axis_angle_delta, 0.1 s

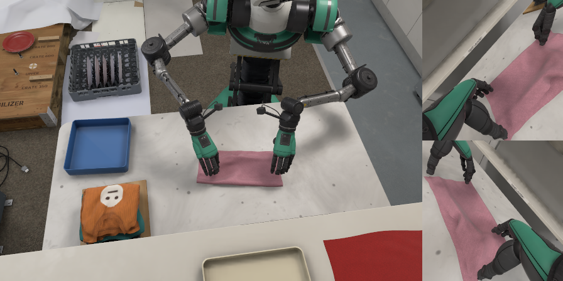R 646 -171 39, 1 0 -100, 80 60 1, 89, tips 15 -5 125, 21 97 127, 4 101 125, -12 101 122, -28 101 104. L 616 74 40, 0 0 -100, -100 6 0, 89, tips 15 5 125, 21 -98 126, 4 -100 125, -13 -98 122, -27 -95 107. Base. Camera 1223 -118 1093, -53 -4 -85, -11 99 2

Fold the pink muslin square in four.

right position: -0.3 0.8 0.9; rotation: 0.00 0.00 1.00 5.1; gripper: 8.5; thumb: 0.0 0.3 0.0; index: 0.0 0.2 -0.1; middle: 0.0 -0.4 0.0; ring: 0.0 -0.4 0.0; little: 0.0 -0.2 0.1
left position: 0.6 0.2 0.6; rotation: 0.01 0.01 -1.00 7.0; gripper: 8.6; thumb: 0.0 -0.1 0.0; index: 0.0 0.3 0.0; middle: 0.0 0.3 0.0; ring: 0.0 0.2 0.0; little: 0.0 0.0 0.0
